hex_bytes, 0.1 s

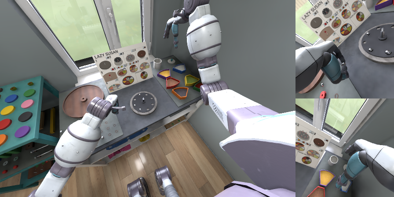R 160 349 715, 1 100 0, -37 1 93, 119, tips 21 -14 152, 30 130 154, 6 130 155. L -217 620 327, -1 100 -1, 18 0 -98, 3, tips 24 -41 133, 27 -73 136, 9 -54 86. Base. Head -22 56. Camera 672, 0 83 55, 100 0 0

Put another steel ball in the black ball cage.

8008008008008008000008008008008008008008008008008EB74B7CF800800800FFF800800800800800800800800800800800800800800
